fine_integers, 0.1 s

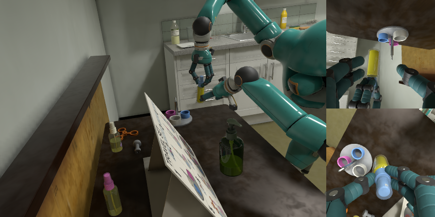R 421 -287 209, 0 -12 -99, -44 89 -11, 14, tips 0 -15 144, 12 15 145, -12 17 146. L 436 -189 173, 4 -85 -53, 100 5 0, 52, tips 0 35 146, 12 -34 146, -12 -34 147. Base. Camera 909 588 527, -30 -87 -39, -92 37 -11
42087,-28701,20869,7089,-30313,1857,1372,0,-1509,14353,1151,1480,14548,-1152,1667,14574,43596,-18904,17329,15573,16376,-8668,5184,0,3507,14572,1152,-3386,14637,-1152,-3388,14665,0,0,0

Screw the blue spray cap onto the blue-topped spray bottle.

42064,-28676,20924,7089,-30315,1863,29,0,1234,12790,1151,-712,13553,-1151,-837,13378,43574,-18886,17358,15572,16371,-8667,5189,0,3504,14577,1151,-3418,14641,-1152,-3413,14666,99,-88,-160
